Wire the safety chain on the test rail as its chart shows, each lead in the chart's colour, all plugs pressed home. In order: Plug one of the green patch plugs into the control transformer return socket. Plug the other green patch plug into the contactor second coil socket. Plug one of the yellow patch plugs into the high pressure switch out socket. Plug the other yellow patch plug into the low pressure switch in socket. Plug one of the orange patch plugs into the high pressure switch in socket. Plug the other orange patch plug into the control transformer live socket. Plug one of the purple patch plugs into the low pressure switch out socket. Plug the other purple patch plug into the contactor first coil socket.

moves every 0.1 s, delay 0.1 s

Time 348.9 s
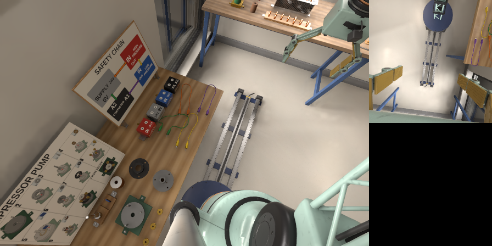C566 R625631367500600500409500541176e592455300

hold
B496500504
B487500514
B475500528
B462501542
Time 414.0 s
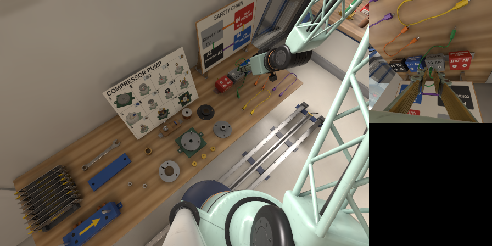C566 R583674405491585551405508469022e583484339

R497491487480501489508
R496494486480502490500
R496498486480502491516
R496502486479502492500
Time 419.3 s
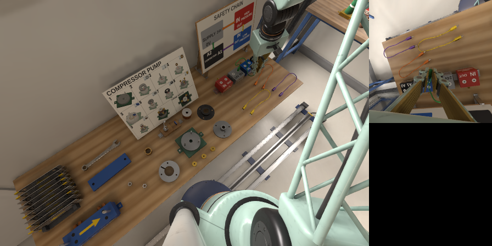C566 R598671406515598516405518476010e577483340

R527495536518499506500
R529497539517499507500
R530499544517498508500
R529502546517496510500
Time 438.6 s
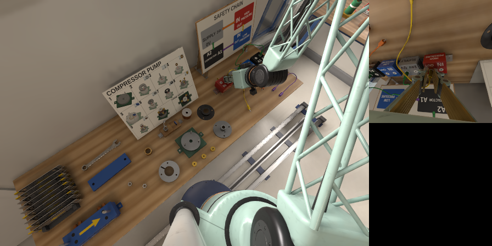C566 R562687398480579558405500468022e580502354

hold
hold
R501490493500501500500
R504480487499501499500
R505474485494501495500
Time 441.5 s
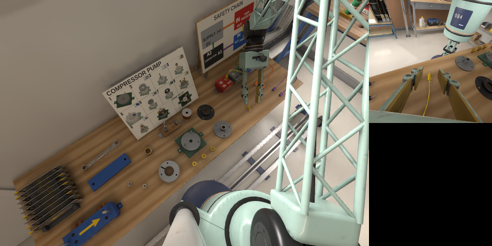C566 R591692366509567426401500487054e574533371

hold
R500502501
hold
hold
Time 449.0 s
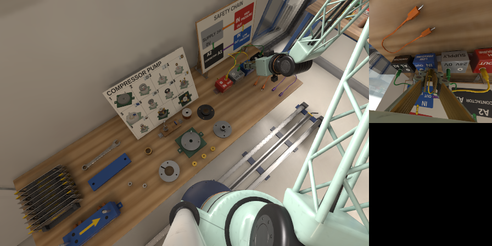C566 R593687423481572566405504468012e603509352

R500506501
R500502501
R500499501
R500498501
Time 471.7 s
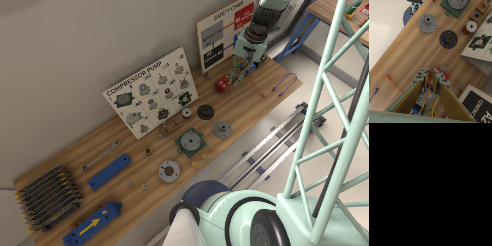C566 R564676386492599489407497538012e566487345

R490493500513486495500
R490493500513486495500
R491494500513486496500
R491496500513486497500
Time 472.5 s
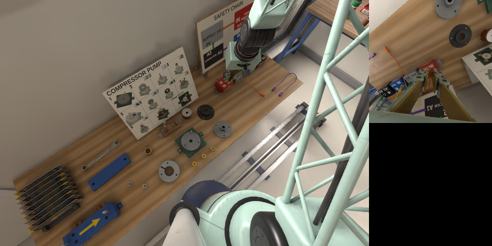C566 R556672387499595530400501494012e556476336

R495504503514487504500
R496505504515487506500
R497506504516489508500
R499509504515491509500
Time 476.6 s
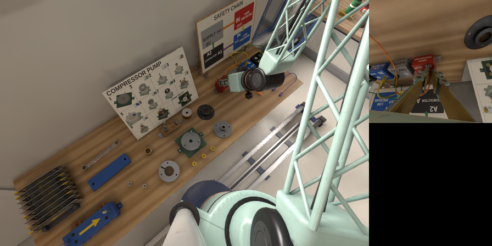C566 R554687392476579556405494469012e576502355

hold
hold
hold
hold
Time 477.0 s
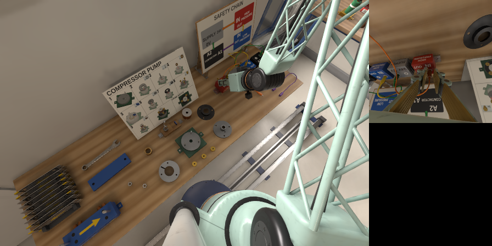C566 R554686392476579556405493469022e576502355

hold
hold
R503491494
R506481488500500499500
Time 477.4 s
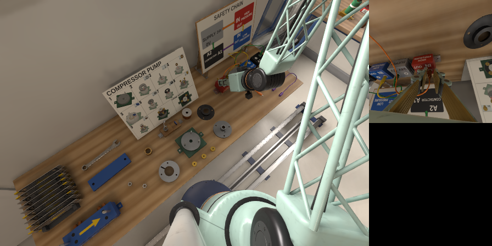C566 R554685391476579556405493469022e577501353

R507473485496499495500
R507474487490496490500
R510478491487495487500
R514482493485495486500
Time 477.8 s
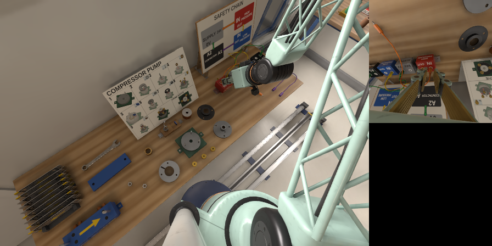C566 R558675386483586547406501465022e572484342

R518488496484496486500
R523490498484496486509
R529494499483497486500
R533498501483497487517
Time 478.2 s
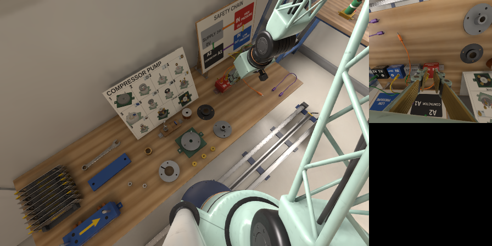C566 R565671384495595530410508458022e567476334

R536503503482497487500
R540503505482497488512
R542505507482498489500
R542510506482497489507
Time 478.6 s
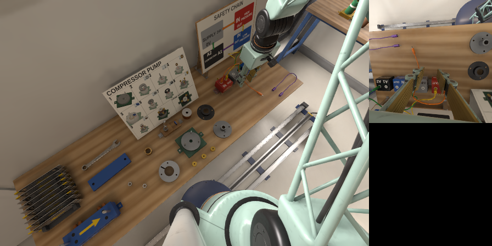C566 R583673385511599502414510451046e568480338

R541515506482496488500
R538517505483496488500
R534518505483496489500
R530519505482495489500
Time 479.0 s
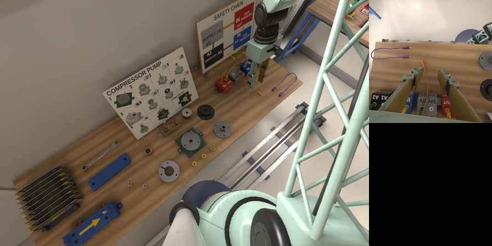C566 R598679386523595478418507443053e571495350

R525521505482494490500
R520522504483494490500
R514522503487495492500
R508521502491496494500
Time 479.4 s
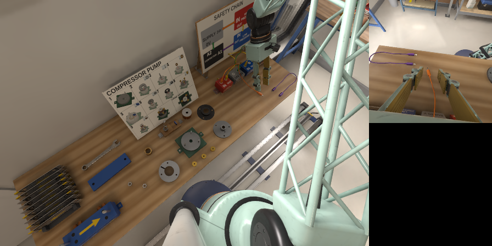C566 R607687388534585460422501437053e571511361

R504516501495498496500
R501511500
R500506500
R500503500
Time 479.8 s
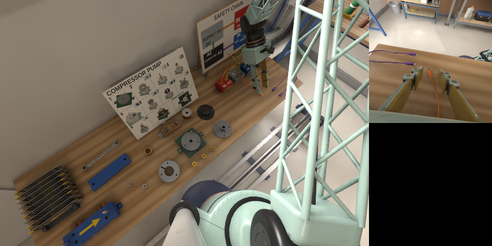C566 R608693388538581455423500436053e569523367

hold
R500501500
hold
hold
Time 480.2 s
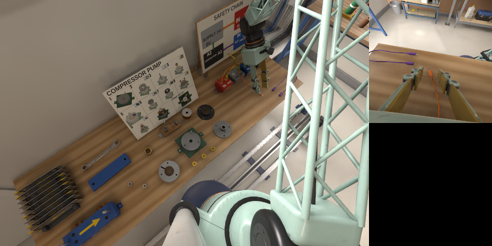C566 R608693388538581455424500436053e569523367

R499499499500495500500
R499498498499491500500
R498498498499488499500
R500499497500487499500
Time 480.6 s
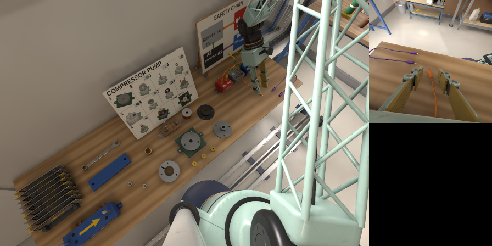C566 R608693388543580459431500428053e566521367

R500498497500486499500
R499497497499487499500
R498498499499490499500
R499499499500494499500
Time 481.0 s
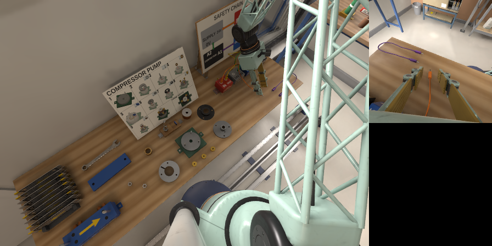C566 R608692386551580467445500416053e562517365

R501500499500496500500
hold
R500500499500499500500
hold
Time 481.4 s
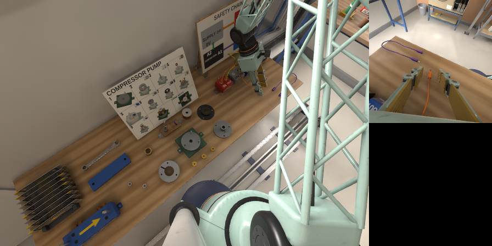C566 R608692386552580469449500414053e561517365

hold
hold
R500508500498500497474
R499516500497500495500
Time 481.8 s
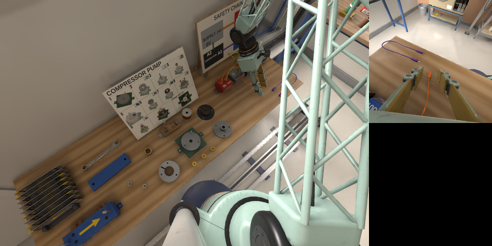C566 R608692386552579469449500414053e561516365

R499518500
R500512500499500498500
R501507500
R499506501
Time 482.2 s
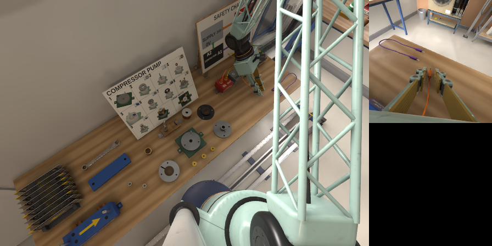C566 R607698386556576466449500414027e558525369

hold
hold
hold
R501500499500500500473
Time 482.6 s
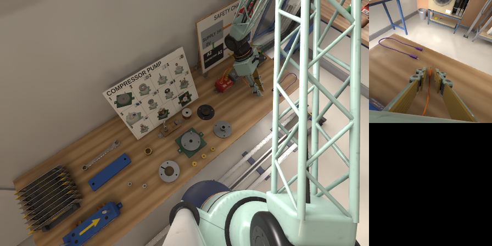C566 R607699386556576467449500414027e558526370

hold
R500500500
hold
hold
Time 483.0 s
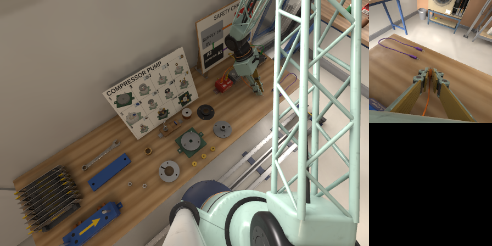C566 R607699386556576467449500414012e558526370

hold
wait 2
R499488500501499500500
R498475500504499501500
R495466501509498505500
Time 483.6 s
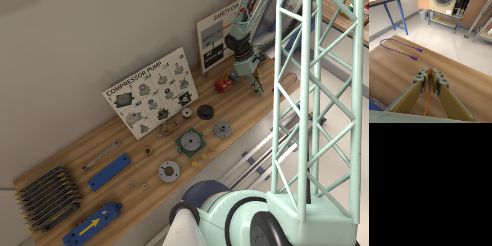C566 R607694386556577469450502413012e558520367

R494467502513497508500
R491470503514496511500
R489474504515497512500
R487477506515498513500
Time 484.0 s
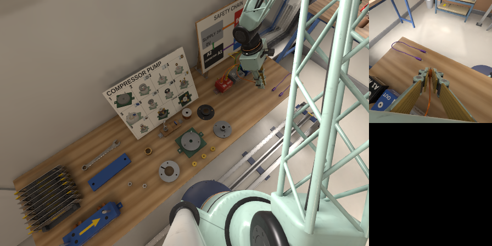C566 R603682388547588489454514412012e561498354

R487480508514498514500
R485483509513498515500
R484486510513498516500
R484488511513498516500
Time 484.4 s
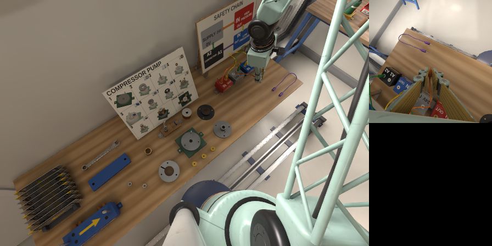C566 R597674391530595509453523415012e567484342

R483489513512498517500
R482493513511498518500
R482496514510498518500
R483499515509499519500
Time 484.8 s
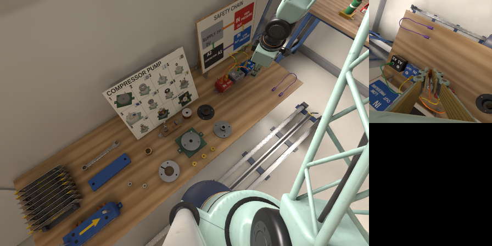C566 R589670397508597524450525417012e575478335

R483500514508499520500
R484501516507498521500
R485506513506497521500
R488507515505497521500
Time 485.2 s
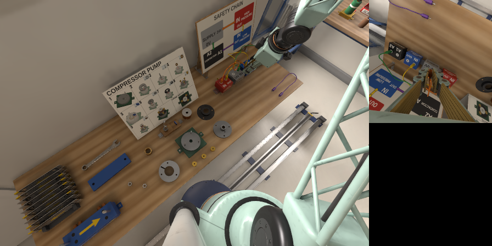C566 R582671402482593533445518418012e586482336

R490508515504497521500
R492510513502496521500
R494512512502496520500
R495514510501497515500
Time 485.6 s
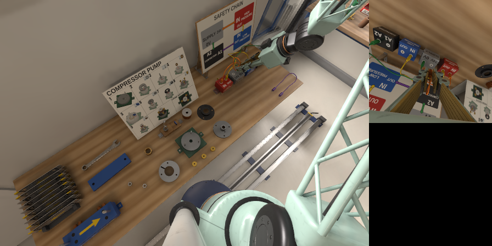C566 R578674407456583533446505416012e600493341

R494514508500498510500
R496513505
R499509503
R501505501501500500500
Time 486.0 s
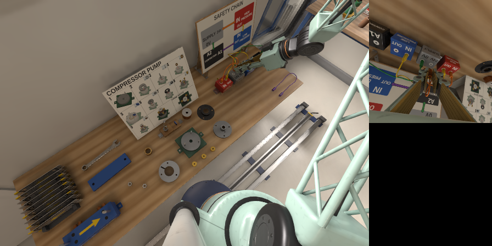C566 R576679409447579532448500415012e605502346

R500503500
R500502500
hold
hold
R500503500
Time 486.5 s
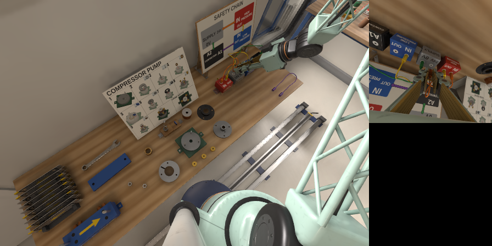C566 R576680409447579532448500415012e605502346

R499506500
R499507500
R499506500
R500505500
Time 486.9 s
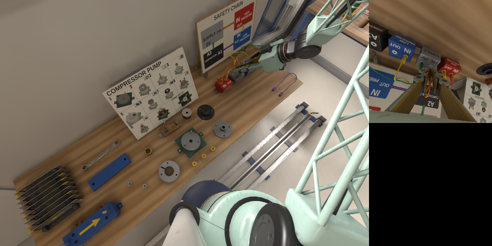C566 R576682409447579532448500415012e605504347

R500505500
R500504500
R500504500
R500503500
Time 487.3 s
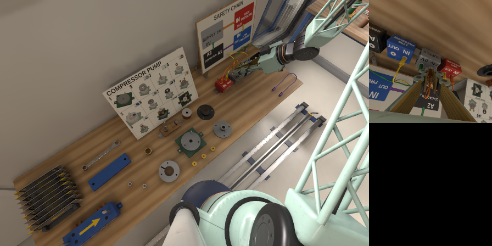C566 R576684409447579532448500415012e606505348

hold
hold
hold
R500504500
R500507501
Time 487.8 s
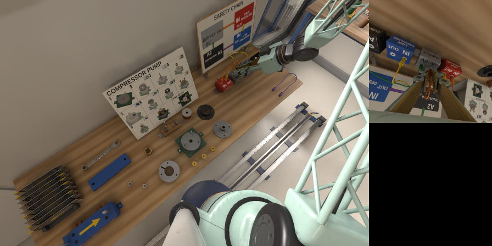C566 R576685409447579532448500415012e606506348

R500510501
R499513501
R499514501
R499515500
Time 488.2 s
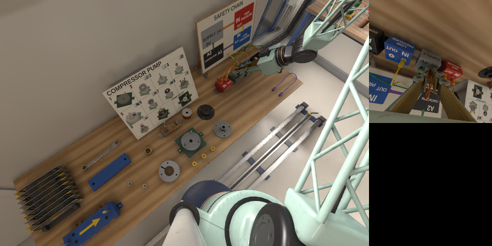C566 R576687410446578533448500414012e607508350

hold
hold
R499507500
R499502500
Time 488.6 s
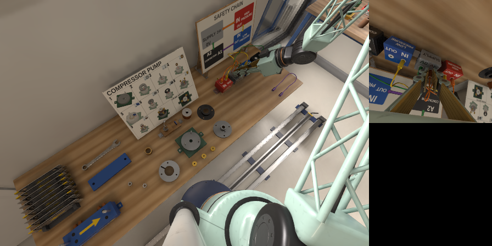C566 R576687410446577533448500415012e608509350

R499500500
R499498500
hold
hold
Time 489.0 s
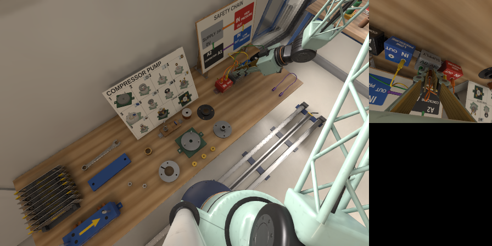C566 R576687410448579532448500415012e606508349

R500498499500500501510
hold
hold
hold
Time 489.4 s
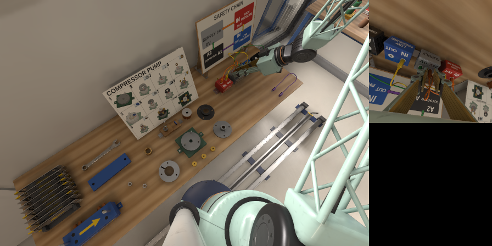C566 R576687409447579532448500415022e606508349

hold
hold
R506491497500501499500
R511481494501503498500
R511477492500509496500
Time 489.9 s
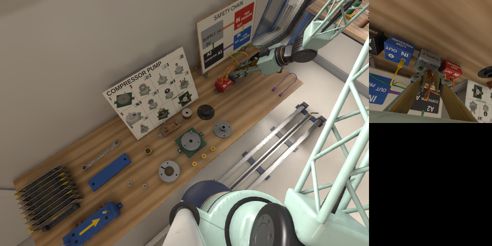C566 R577684408448579533447501415022e606503346

R507481493499514493500
R504486494497516490500
R505488494496516488500
R505491495495516488500
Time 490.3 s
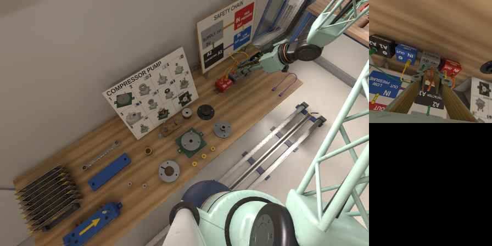C566 R580677406461583540434505425022e600494341

R505492496494516488500
R507491496492516488500
R508492496491516488500
R509494497491515489500
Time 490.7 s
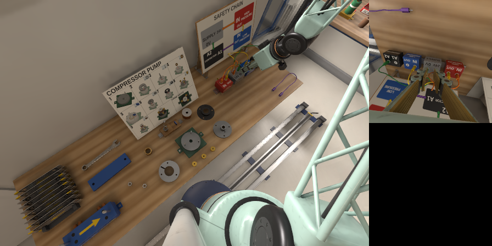C566 R583673404487591539418512444022e583482337

R510495497491515491500
R513495498491516492500
R515496498490517494506
R516497499490517495500
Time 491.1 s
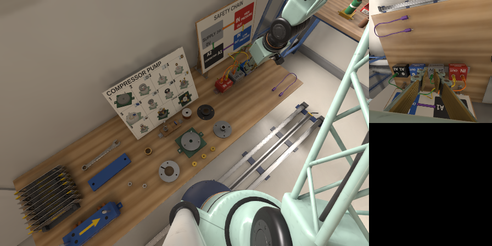C566 R588671402504596528409515462022e575480337

R517498500489517497510
R519499499489517499500
R519501499489518500504
R520502498489517501500
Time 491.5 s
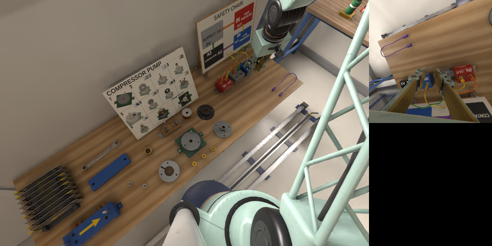C566 R596671402511599511402513483035e576483339

R520503498490517502504
R520504497490517503500
R520504497490516504503
R521505498490516505500
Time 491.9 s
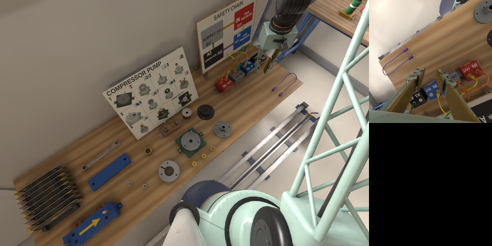C566 R604672400508599493401508507043e583490344

R522506498490516505504
R522507497489515506500
R522508498489515506503
R522508498490515507500
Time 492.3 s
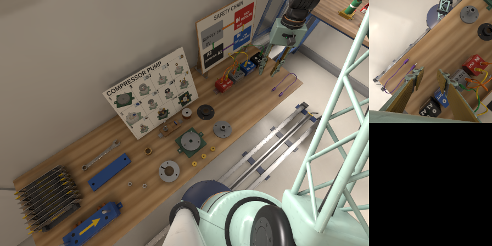C566 R612673400498598479403503526047e592498348

R522509497490515508504
R522510496489514508500
R522511497488513508500
R521512497488513509500
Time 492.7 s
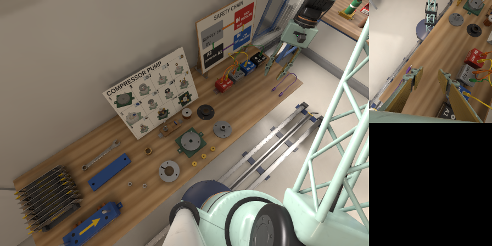C566 R622677398479591465412499548054e610517353

R521513497488513509500
R520514497488512510500
R518515497487511510500
R516516497487510511500
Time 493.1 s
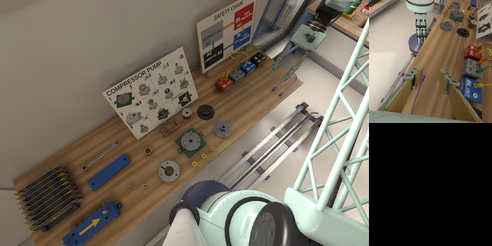C566 R631682397460580455423498564054e625540357

R515517498487509511500
R512519498488507509500
R508520498491505507500
R503518498495502505500
